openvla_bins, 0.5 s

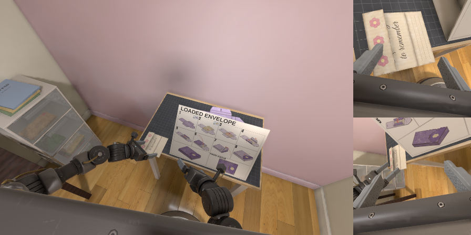R 61 213 662, -29 -18 94, 79 51 34, 110. L -154 173 862, 55 8 83, 69 52 -51, 100. Base. Camera 833, 0 -60 -80

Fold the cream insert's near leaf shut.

128 128 128 128 128 128 255 129 142 143 130 138 135 233 128 128 128
